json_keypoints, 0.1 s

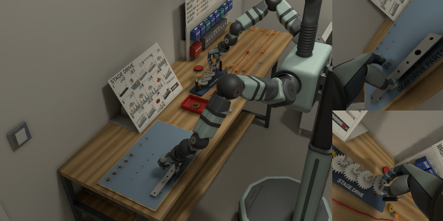R 566 -190 101, 0 2 -100, 98 -18 0, 14, tips 13 26 104, 20 53 105, 5 51 105, -8 36 47. L 389 563 45, 0 0 -100, -100 -2 0, 42, tips 13 -12 104, 20 -67 105, 5 -67 105, -9 -34 55. Base. Camera -241 1445 1203, 46 -64 -62, -84 -53 -7
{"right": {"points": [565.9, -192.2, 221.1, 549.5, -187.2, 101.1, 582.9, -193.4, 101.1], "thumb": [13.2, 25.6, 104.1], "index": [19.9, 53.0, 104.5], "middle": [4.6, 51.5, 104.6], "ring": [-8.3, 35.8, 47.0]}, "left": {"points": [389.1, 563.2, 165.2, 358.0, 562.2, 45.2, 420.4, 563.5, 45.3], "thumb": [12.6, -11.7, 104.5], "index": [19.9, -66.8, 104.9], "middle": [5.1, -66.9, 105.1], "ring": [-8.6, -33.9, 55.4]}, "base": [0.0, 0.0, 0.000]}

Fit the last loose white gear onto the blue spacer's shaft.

{"right": {"points": [566.2, -193.2, 215.6, 555.4, -188.7, 95.7, 575.1, -192.3, 95.5], "thumb": [12.2, 36.6, 100.1], "index": [19.3, 48.0, 103.7], "middle": [4.8, 45.7, 102.8], "ring": [-8.3, 35.8, 46.9]}, "left": {"points": [389.1, 563.2, 165.4, 357.9, 562.2, 45.4, 420.5, 563.5, 45.5], "thumb": [12.7, -11.5, 104.4], "index": [19.9, -66.7, 104.9], "middle": [5.8, -67.5, 105.0], "ring": [-8.5, -33.9, 55.5]}}
